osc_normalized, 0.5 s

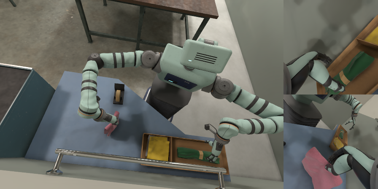R 525 -282 133, 0 -5 -100, -12 99 -5, 1, tips 13 34 103, 18 48 104, 4 48 104. L 461 274 142, 0 0 -100, -96 -27 0, 74, tips 13 4 104, 18 -82 106, 4 -83 105. Base. Camera 658 -135 875, -44 -7 -90, -37 92 11

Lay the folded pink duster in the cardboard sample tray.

[-0.044, 0.122, 0.200, 0.027, -0.007, -0.275, 1.00, 0.000, 0.000, 0.000, 0.000, 0.000, 0.000, 0.000, 0.000, 0.000, 0.000, 0.000, 0.000, 0.000, 0.000, 0.000, -0.84, 0.000, 0.000, 0.000, 0.000, 0.000, 0.000, 0.000, 0.000, 0.000, 0.000, 0.000, 0.000]
